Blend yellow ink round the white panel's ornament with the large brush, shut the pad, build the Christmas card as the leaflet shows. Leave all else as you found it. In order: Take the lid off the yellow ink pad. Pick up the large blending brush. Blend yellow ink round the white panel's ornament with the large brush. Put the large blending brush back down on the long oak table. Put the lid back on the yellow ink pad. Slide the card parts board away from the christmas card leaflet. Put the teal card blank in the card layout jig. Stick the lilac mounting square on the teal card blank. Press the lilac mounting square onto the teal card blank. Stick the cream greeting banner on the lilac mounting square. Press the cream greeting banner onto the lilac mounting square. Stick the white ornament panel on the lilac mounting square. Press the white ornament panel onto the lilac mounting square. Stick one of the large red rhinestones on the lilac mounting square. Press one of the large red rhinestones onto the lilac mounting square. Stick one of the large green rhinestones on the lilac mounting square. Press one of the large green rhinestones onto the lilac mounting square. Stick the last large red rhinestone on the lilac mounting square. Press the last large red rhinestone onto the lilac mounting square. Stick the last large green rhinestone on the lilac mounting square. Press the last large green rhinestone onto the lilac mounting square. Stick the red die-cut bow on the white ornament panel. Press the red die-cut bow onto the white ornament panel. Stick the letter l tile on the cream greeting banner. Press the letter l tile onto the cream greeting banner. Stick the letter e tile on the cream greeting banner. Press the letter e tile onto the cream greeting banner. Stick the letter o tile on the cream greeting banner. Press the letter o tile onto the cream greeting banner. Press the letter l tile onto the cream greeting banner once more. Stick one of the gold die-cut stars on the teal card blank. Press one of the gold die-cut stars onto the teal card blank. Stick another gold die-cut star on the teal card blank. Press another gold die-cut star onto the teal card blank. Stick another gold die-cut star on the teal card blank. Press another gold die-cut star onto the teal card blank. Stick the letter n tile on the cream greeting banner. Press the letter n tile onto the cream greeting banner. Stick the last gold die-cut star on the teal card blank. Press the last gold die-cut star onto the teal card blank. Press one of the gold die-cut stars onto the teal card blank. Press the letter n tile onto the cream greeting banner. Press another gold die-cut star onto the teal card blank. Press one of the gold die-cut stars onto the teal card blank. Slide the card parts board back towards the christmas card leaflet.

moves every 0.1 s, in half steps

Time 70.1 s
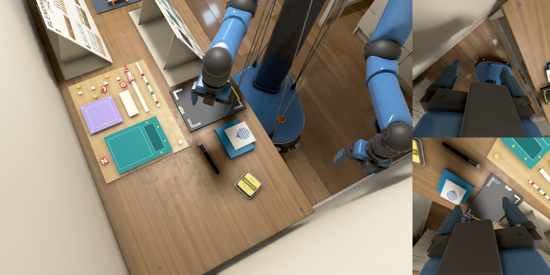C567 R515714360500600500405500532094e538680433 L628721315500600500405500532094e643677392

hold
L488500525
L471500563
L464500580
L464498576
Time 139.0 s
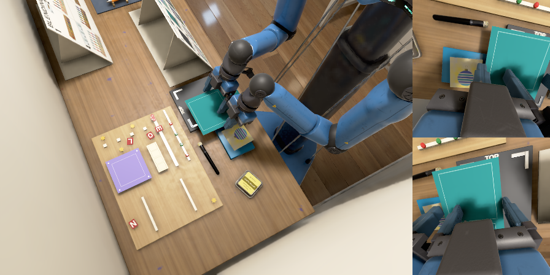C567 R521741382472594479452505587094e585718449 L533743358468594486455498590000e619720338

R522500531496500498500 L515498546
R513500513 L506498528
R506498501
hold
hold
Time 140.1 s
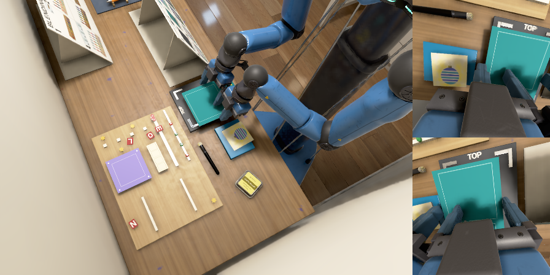C567 R515745392473594478452506588094e592716449 L528746367469594487456498590000e613720341

R474522516498500499500 L465522529504502502500
R495522502 L487520513
R504516496 L496514507
R505510494 L499508506
L496504507
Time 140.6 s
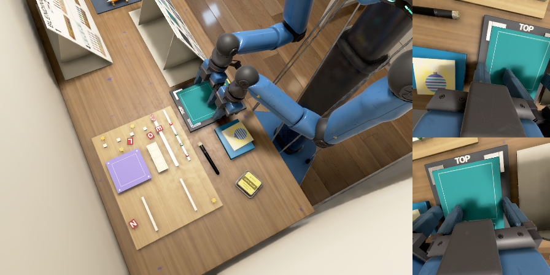C567 R512750394472594479453506588094e594716447 L524751369469594487457498590000e610719343

hold
hold
hold
hold
hold
R503500495
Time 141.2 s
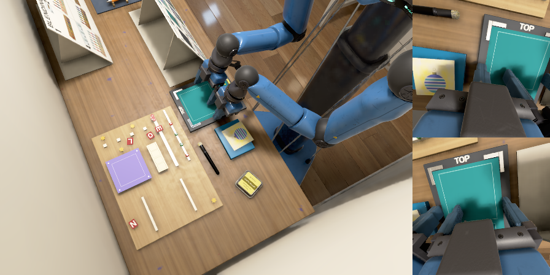C567 R512750394472594479453506588094e594716447 L524751369469594487457498590000e610719343

R503502495
R501502498 L498498504
R502500501 L500498500
R500500504 L501498494
R496496504498500499460 L501494489
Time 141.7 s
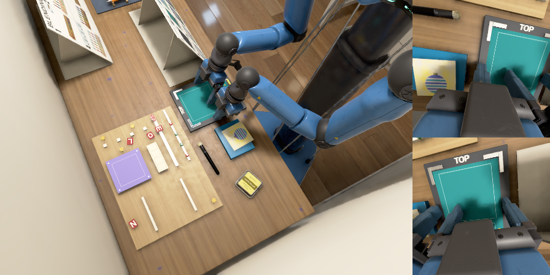C567 R511750395473594478452507588094e594716447 L524751369468594488457497590000e611719342

R488472496498500499460 L497470487
R479450480500500500460 L484448483
R457462456 L457458460
R434484435500500500463 L434482435
R422496424 L424496425
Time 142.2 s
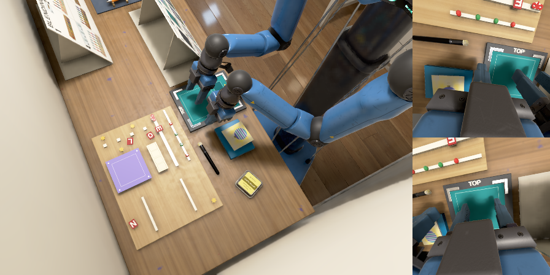C567 R500743384473594478452507588054e580720439 L514743357468594488457496590000e604718343

R423496423 L422498424
R424496424498498499500 L424496425
R426496424 L425494426499498502500
R425494426 L425494426
R425494426 L424496425
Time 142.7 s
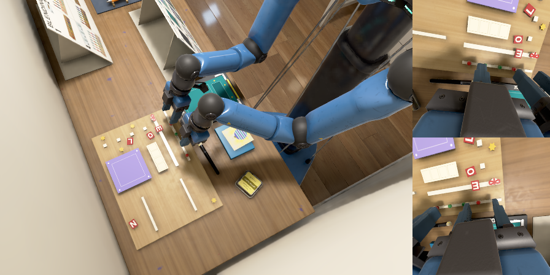C567 R481742365474594477452508587050e556718422 L495742339468594488456496590000e588714340

R424496424 L424496425
R424498424 L424496425500498500500
R424496425 L424496425
R425496426497498501500 L425496426
R425496426 L424496428
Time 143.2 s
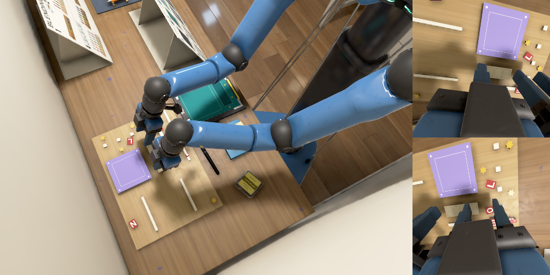C567 R458741341474594476451508587050e536708405 L471741315468594488455496589000e570704332

R427496427 L426496429499498502500
R434496435 L434496435
R445498445 L444496447
R459498461 L458496463
R474498476 L474496476
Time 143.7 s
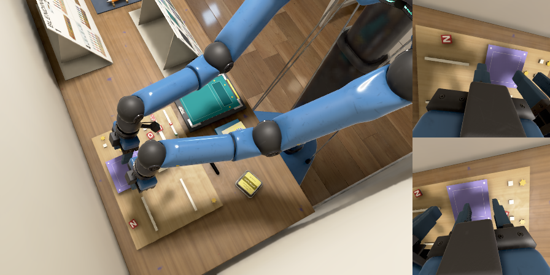C567 R443740326474594476451508587050e521692392 L456741300468594488455496589000e554690324

R488498489 L488498492
hold
hold
R502500501 L500498500
hold
hold
